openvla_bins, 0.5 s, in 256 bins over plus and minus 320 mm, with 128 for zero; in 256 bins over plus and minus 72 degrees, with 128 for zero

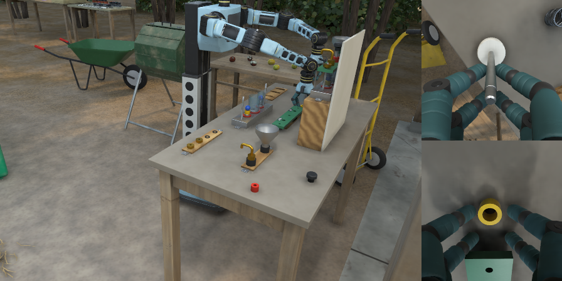R 472 -174 1737, -2 89 46, 84 26 -47, 33, tips 19 -25 131, 19 25 131, -19 24 131, -19 -24 131. L 598 -370 1966, -3 89 46, -89 19 -41, 7, tips 19 11 132, 19 -13 132, -19 -7 132, -19 7 132. Base. Camera 1481, 3 -89 -46

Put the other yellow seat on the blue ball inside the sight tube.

128 128 128 128 128 128 18 128 130 128 128 125 128 128 125 128 128 131 128 128 128 128 128 128 128 1 128 124 127 128 134 126 128 132 126 128 124 126 128 128 128
